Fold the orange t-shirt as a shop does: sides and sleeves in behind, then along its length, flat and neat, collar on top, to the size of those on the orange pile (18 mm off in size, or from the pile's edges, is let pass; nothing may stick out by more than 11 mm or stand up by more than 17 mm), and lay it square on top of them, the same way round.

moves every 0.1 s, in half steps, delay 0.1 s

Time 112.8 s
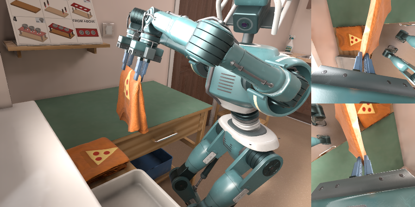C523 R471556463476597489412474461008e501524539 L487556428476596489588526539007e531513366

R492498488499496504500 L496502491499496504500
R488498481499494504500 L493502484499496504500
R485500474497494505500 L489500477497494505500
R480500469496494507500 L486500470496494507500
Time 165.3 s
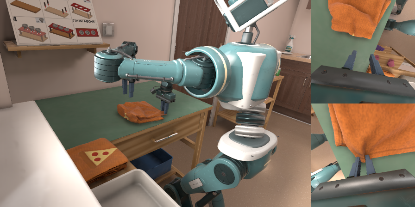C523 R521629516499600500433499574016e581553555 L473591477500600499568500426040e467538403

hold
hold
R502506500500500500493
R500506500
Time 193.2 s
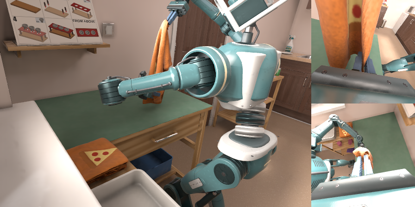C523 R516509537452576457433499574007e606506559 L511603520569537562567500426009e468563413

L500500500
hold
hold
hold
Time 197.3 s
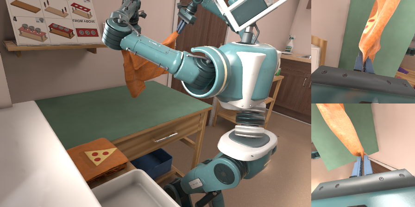C523 R536522583463589525445457571007e624504562 L468538521489588545562542434004e470515426

R506516538513502495500 L470464524495494522500
R505514534513502497500 L475468523496496520500
R504512528511502498500 L480474518494496517500
R504508521509502498500 L484480515496496511500
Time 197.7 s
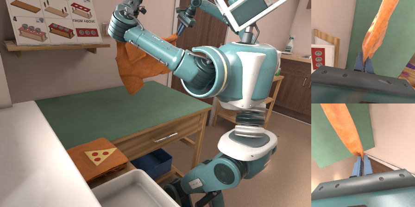C523 R537526591467588534444452568007e624505563 L461531526474588541558548434004e473510434

R503506515 L487486512498498508500e512484513
R501502506502502498500
R500500502 L500496500502500502500
hold
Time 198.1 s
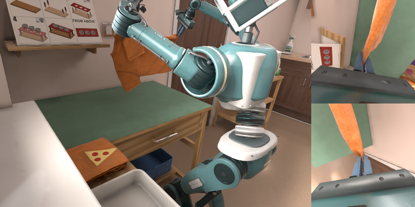C523 R538527594468587538445450567007e624506563 L459528528468587538556550434004e476507438

L500500500
hold
hold
hold
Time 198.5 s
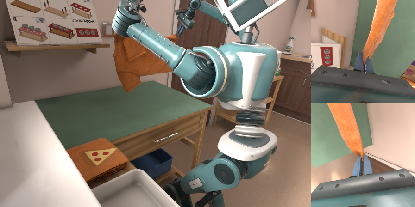C523 R538527594468587538445450567007e624506563 L459528528468587538556550434004e476507437

hold
hold
hold
hold
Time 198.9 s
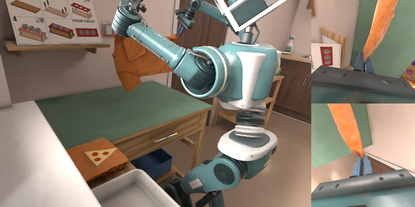C523 R538527594468587538445450567007e624506563 L459528528468587538556550434004e476507437

hold
R497500503 L495500503
R492502509 L490500508
R487502514502498500500 L485502513
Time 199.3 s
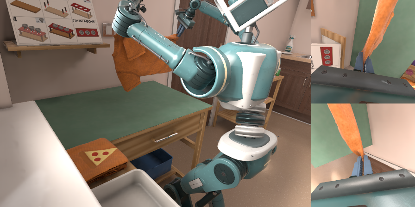C523 R538527594468587538445450567007e624506563 L459528529468587538556550434004e476507437

R484504517503498503500e490498498 L483502515502500502500
R481504522 L477502520503500503500
R478502526503500503500 L473504523503500503500
R475504529503500503500 L470504524503500503500
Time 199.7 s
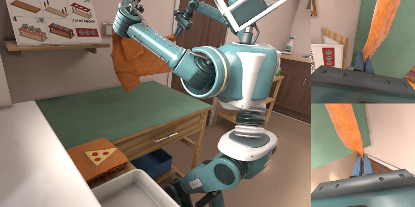C523 R534527598467586539445449566007e621506563 L455528532467586539555551434004e476507440

R475504529503500503500 L470504524503500503500
R476504528503500503500 L472502525503500505500
R476504528503500503500 L470504524503500505500
R473504529503500503500 L470504524503500503500
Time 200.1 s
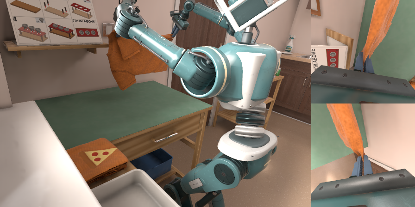C523 R529528604466584541446446565007e616507563 L449529537465584541554554435004e477509445

R476504528503500503500 L472504525503500503500
R478502524503500503500 L475504521503500503500
R483502521503500503500 L480502516503500503500
R486502516 L485500513
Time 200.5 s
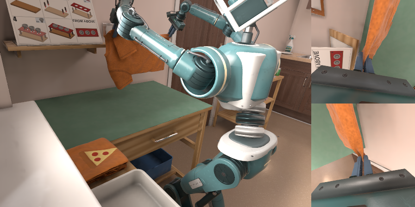C523 R524529610464583543447444563007e610509562 L443530542464583542553556436004e478511450

R492500510502500502500 L490500510
R495500505
R500500502
L500500500
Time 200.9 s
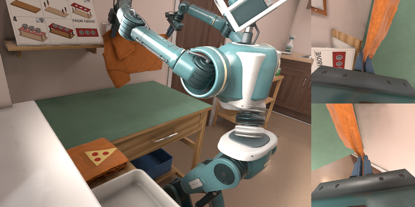C523 R522529612463582544447443563007e607510562 L440530544463582543553557437004e479511452

hold
hold
hold
hold
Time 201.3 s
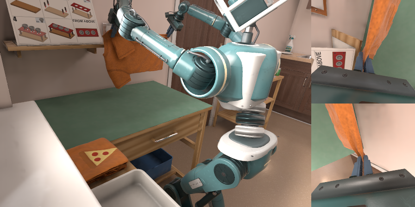C523 R522529612463582544447443563007e607510562 L440530544463582543553557437004e479511453

hold
hold
hold
R500504500 L500504498
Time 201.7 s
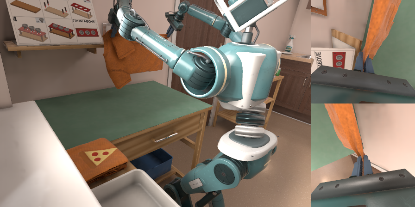C523 R522529612463582544447443563007e608510562 L440530544463582543553557437004e479511453

R502512500 L498510498
R502520500e509502504 L498518498e492502488
R502524500e511502504 L498524498502502500500e491504486
R504530499 L501530496
